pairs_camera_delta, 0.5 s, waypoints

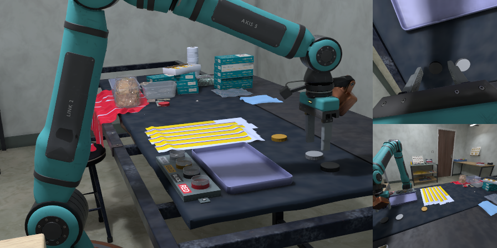R 333 45 1213, 5 96 27, -28 -25 93, 63. Camera 464, -5 -96 -27

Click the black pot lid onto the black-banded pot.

position x=+36 y=+28 z=+11 rotation rx=+0.0 ry=+0.1 rz=-0.3
